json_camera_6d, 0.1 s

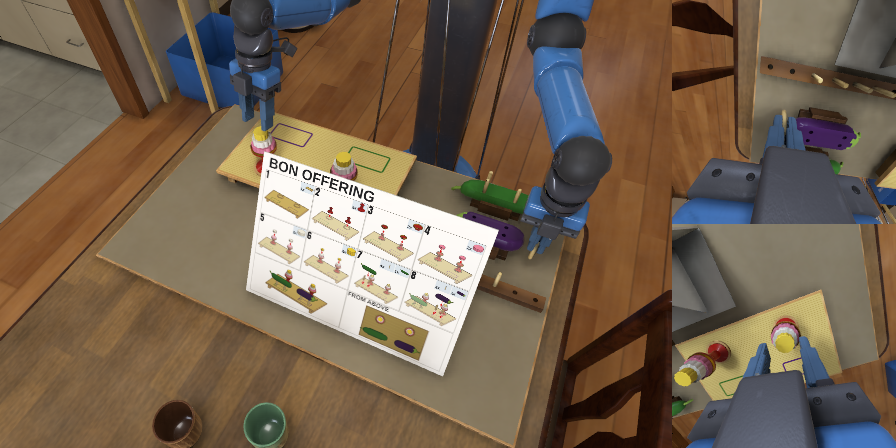R -167 -224 1017, -7 71 70, -81 -45 37, 43. L 381 37 902, 4 59 80, -90 -33 28, 7. Base. Camera 1595, -3 -60 -80
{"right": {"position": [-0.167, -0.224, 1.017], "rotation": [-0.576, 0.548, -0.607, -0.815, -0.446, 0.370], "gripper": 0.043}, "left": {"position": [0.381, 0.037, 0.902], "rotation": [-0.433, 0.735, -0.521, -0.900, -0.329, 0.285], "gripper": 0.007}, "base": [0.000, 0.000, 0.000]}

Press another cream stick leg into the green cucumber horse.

{"right": {"position": [-0.167, -0.224, 1.017], "rotation": [-0.576, 0.548, -0.606, -0.815, -0.446, 0.370], "gripper": 0.043}, "left": {"position": [0.408, -0.004, 0.925], "rotation": [-0.433, 0.748, -0.504, -0.901, -0.333, 0.279], "gripper": 0.000}, "base": [0.000, 0.000, 0.000]}
